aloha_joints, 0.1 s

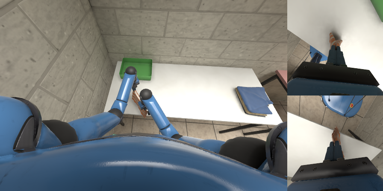R joints -38 5 104 0 -109 4, 381 18 189, 0 0 -100, -55 84 0, 5. L joints -10 21 83 0 -103 -137, 553 132 190, 0 0 -100, 55 -84 0, 4. Torso joints 837. Base. Head 5 62. Camera 93 7 944, 47 4 -88, 9 -100 0
[-0.176, 0.362, 1.445, -0.001, -1.805, -2.384, 0.04, -0.657, 0.090, 1.813, 0.004, -1.904, 0.078, 0.05, 0.837, 0.000, 0.000, 0.000, 0.086, 1.081]

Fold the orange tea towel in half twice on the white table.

[-0.175, 0.360, 1.448, -0.001, -1.806, -2.384, 0.05, -0.659, 0.090, 1.813, 0.003, -1.905, 0.079, 0.06, 0.837, 0.000, 0.000, 0.000, 0.086, 1.082]
